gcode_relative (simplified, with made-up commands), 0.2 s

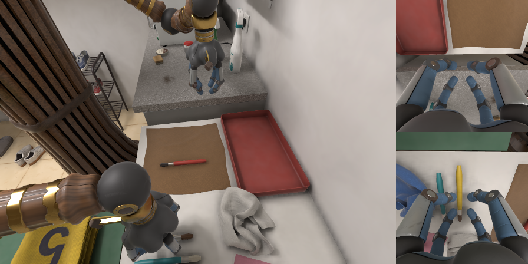R 664 -362 864, 0 0 -100, 33 94 0, 43, tips 0 -32 179, 31 0 179, 0 31 179, -31 0 179. L 637 137 1010, 0 0 -100, -36 -93 0, 39, tips 0 30 179, 29 0 179, 0 -29 178, -30 0 179. Base. Camera 834 -444 1419, -26 62 -74, 94 33 -5

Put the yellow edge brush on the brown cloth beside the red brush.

T1 G91 G1 X1.9 Y-2.0 Z-3.7 A0.0 B0.0 C0.0 S43.4
T2 G91 G1 X0.0 Y0.0 Z0.0 A0.0 B0.0 C0.0 S39.3
